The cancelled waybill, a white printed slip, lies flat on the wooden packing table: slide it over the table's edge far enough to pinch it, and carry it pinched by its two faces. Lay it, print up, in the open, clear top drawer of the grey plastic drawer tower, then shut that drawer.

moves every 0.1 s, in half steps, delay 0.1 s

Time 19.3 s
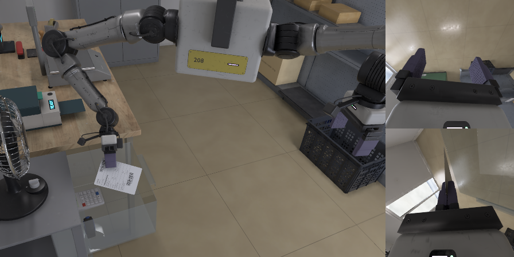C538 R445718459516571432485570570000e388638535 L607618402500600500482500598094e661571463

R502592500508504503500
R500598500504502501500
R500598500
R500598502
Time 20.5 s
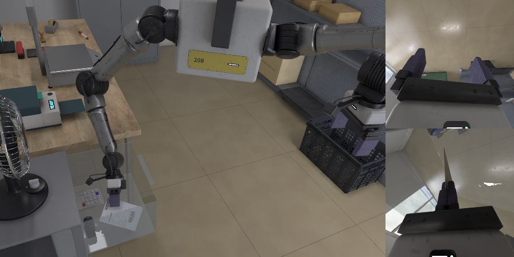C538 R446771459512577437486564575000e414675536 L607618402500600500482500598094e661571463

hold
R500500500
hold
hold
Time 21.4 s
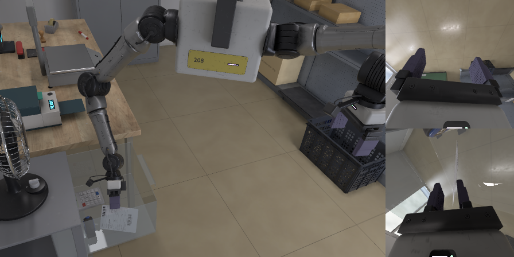C538 R446773459512577437486564575030e415676536 L607618402500600500482500598094e661571463

R496526525510500503500
R496530529512500502500
R494534531514500502500
R494532531514500502500
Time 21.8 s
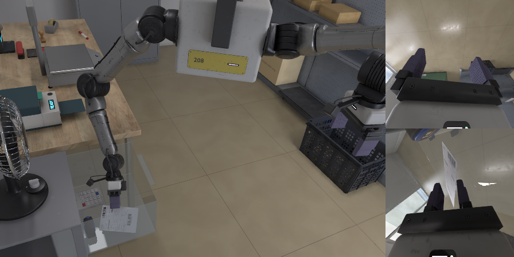C538 R445778464510581443485558580030e415676534 L607619402500600500482500598094e661571463

R494532531514500502500
R495532533514500502500
R494532531512500502500
R494530529512500502500
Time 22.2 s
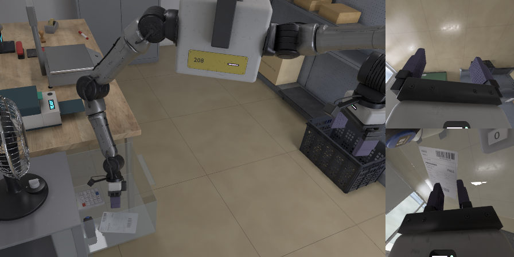C538 R443785470509587451484549586030e415677531 L607618402500600500482500598094e661571463

R497524523510500503500
R496516515507500503500
R497508507504500501500
R499502504
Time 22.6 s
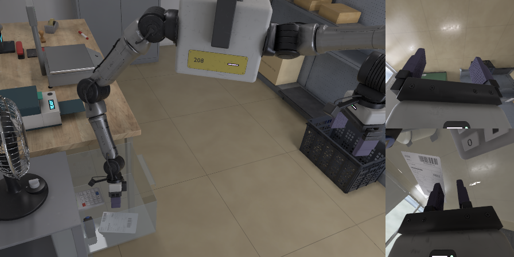C538 R443790475507590458484543589030e416678529 L607618402500600500482500598094e661571463

hold
hold
R502472502500504500500
R502438500498508498500
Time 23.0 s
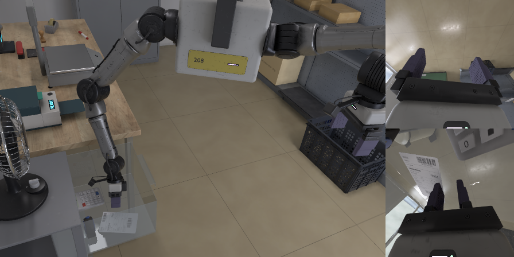C538 R443790476507591459484542589030e416677528 L607618402500600500482500598094e661571463

R500412502496510499500
R504400501496510501500e444440516
R508392501498510500500
R506388499496512499500
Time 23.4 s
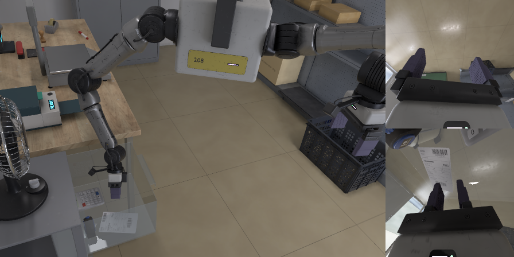C538 R443774476505590456490544589030e406667532 L607619402500600500482500598094e661571463

R505390503496512499500
R509394505496512499497
R517406508494516501500
R528426514490520501492
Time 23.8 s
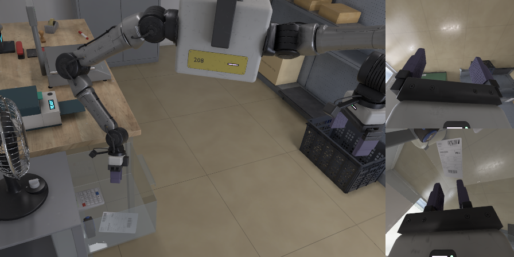C538 R445750477501589454498546589030e396654535 L607619402500600500482500598094e661571463

R547454530486524504500
R560476538482528505492
R569488543479532505500
R569490545479532507494
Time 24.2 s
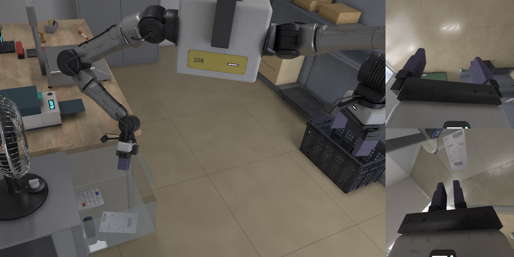C538 R453739482490584447511554584016e398656541 L607619402500600500482500598094e661571463

R569490545479532507500e570568549
R567492545479532507497
R567492545481532507500
R565496547481530507495
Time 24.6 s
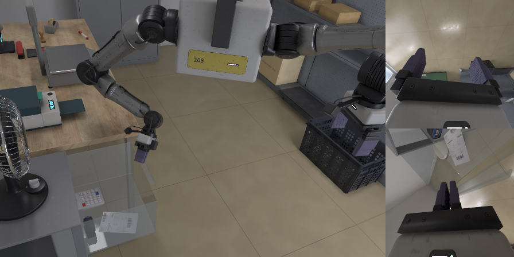C538 R468737492473574439527567569003e412670552 L607618402500600500482500598094e661571463

R556510540483528507500
R545528530487524506500
R529548518490520503500
R518560510492516503500
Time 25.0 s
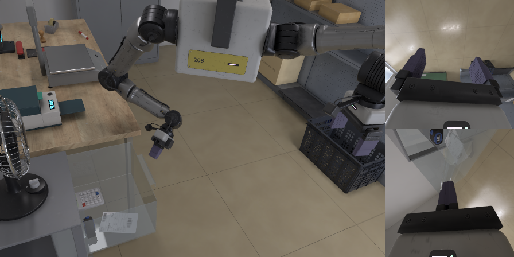C538 R480739500456565438536576554000e430680562 L607618402500600500482500598094e661571463

R507554503496510503500
R504538499498506502500
R500518500
hold
